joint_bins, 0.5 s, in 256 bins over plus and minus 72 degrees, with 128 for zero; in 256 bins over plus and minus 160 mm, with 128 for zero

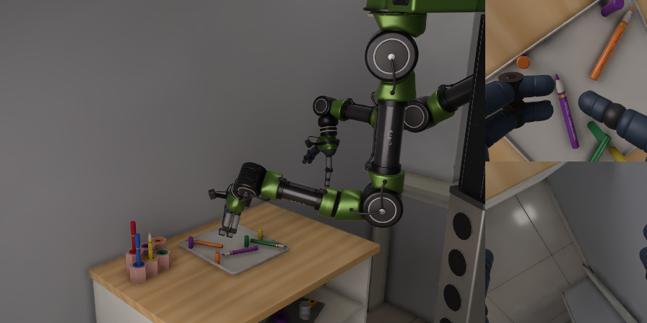R joints -30 48 43 15 -110 23, 639 131 150, 28 15 -95, 95 10 30, 126, tips 0 -75 146, 12 73 147, -12 73 147. L joints 60 -7 109 44 -71 99, 373 551 93, 24 26 -93, 96 -23 18, 18, tips 0 18 129, 12 -17 130, -12 -17 130. Torso joints 711. Base. Camera -1053 940 781, 91 -28 -31, -30 -96 1

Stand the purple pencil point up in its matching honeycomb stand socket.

128 128 129 128 128 128 255 128 128 128 128 128 128 128 128 128 115 131 122 107 128 174 37 128 128 128 128 128 128 128 128 128 128 128 128 128
